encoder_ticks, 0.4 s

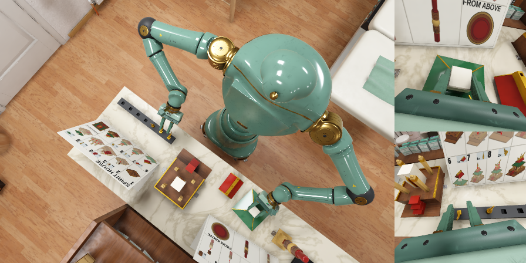R joints 85 79 -125 139 16 -60 -74, 391 -293 1001, 74 11 -67, 16 -99 1, 30. L joints 43 70 -89 114 -6 -43 -73, 443 316 904, 78 -14 -61, -18 -98 0, 44. Torso joints 426. Base. Camera 449 -44 2166, -12 -10 -99, -61 79 0
3021,2945,631,3625,2225,1362,1210,30,2542,2841,1041,3340,1979,1562,1216,44,426,0,0,2048

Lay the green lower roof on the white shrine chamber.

3021,2946,631,3625,2225,1363,1209,30,2608,2865,1045,3434,2125,1493,1138,34,426,0,0,2048
